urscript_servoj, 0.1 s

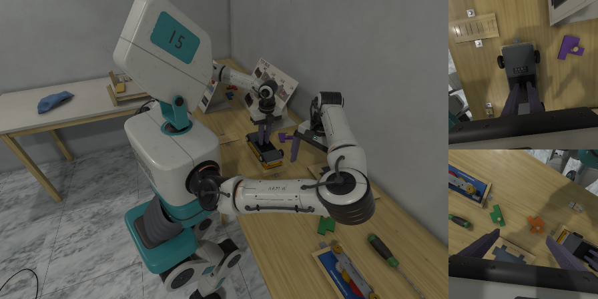R joints 142 57 -123 108 -62 94 -136, 400 -299 934, 0 0 -100, 0 100 0, 128. L joints 115 5 -109 78 -62 81 137, 472 -12 851, 0 0 -100, 95 -32 0, 20. Torso joints 200. Base. Camera -156 -571 1506, 44 62 -65, 79 -61 -5
servoj([2.4756, 0.9965, -2.1506, 1.8792, -1.0776, 1.6448, -2.3801]) # right
rq_move(0) # right
servoj([2.0047, 0.0955, -1.8993, 1.3575, -1.0807, 1.4104, 2.3905]) # left
rq_move(215) # left
set_torso([0.200])
set_base([0.000, 0.000, 0.0000])

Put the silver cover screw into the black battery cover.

servoj([2.0467, 0.0970, -1.8663, 1.3484, -1.0505, 1.4608, 2.3743]) # left
set_base([0.000, 0.000, 0.0002])
